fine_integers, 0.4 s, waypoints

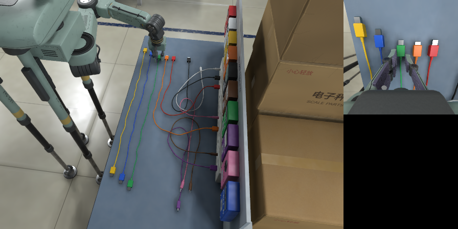R 483 293 22, 0 17 -98, 100 0 0, 19. Base. Camera 693 -717 975, -8 56 -82, 99 14 0
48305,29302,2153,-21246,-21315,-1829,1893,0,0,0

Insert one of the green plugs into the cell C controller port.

49459,28081,7734,-23134,-19433,-2038,0,3,2,0
